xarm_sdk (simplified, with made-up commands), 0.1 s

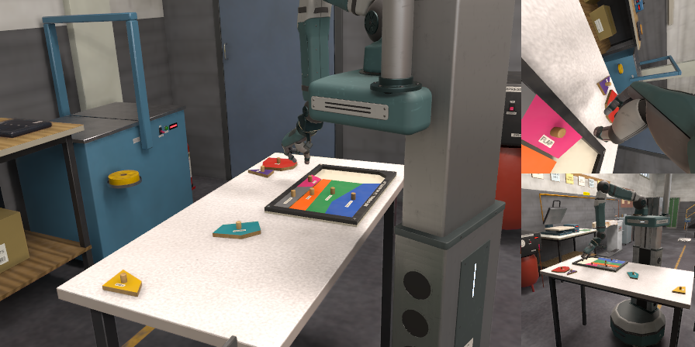R 510 -190 873, 9 -48 -87, 98 21 -1, 17, tips 15 25 125, 16 70 126, 6 43 74. Base. Camera -569 985 1369, 70 -64 -32, -69 -72 -5
arm.set_servo_cartesian([510.3, -189.9, 873.1, -179.2, 29.5, 102.6])
arm.set_gripper_position(149)
arm.move_thumb(15.4, 24.6, 124.6)
arm.move_index(15.5, 69.6, 125.8)
arm.move_middle(6.1, 43.2, 74.3)
base.move(0.0, 0.0, 0.0)

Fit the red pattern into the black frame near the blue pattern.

arm.set_servo_cartesian([561.1, -210.2, 874.6, -176.9, 33.4, 107.8])
arm.set_gripper_position(152)
arm.move_thumb(15.6, 24.7, 124.6)
arm.move_index(15.5, 69.2, 125.7)
arm.move_middle(6.0, 43.3, 74.5)
base.move(-0.2, 0.0, 0.0)
